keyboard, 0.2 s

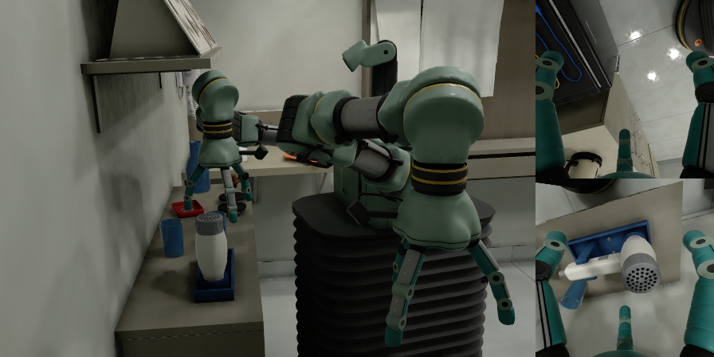R -110 347 1039, 0 100 0, -65 0 -76, 141, tips 0 -79 147, 69 39 147, -67 39 147. L 186 323 551, 0 100 0, -24 0 97, 142, tips 0 82 147, 71 -41 147, -71 -41 147. Base. Camera 545, -1 27 96, 100 4 0

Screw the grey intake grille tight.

R> d25 w17 q8 thumb 0 1 0
